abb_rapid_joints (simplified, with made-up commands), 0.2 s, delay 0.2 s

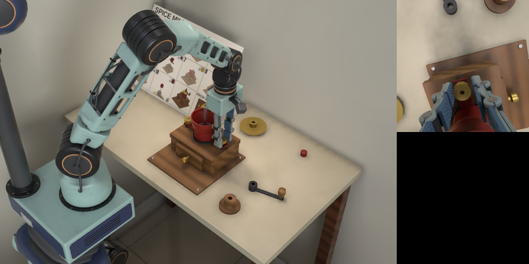R joints 46 27 41 112 -24 50 -83, 462 -93 119, 0 0 -100, -100 -2 0, 30. Torso joints 318. Base. Camera -498 -915 1240, 54 52 -66, 70 -72 0
MoveAbsJ [45.8,27.0,41.4,111.9,-23.6,49.7,-82.8], v10, fine, tool0;
g_MoveTo 30.1;
Set_torso [318.4];
Set_base [0.0,0.0,0.0];

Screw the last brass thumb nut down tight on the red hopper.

MoveAbsJ [43.3,27.6,41.1,111.1,-23.7,50.3,-80.5], v100, fine, tool0;
g_MoveTo 29.8;
Set_base [-0.1,-0.1,0.0];
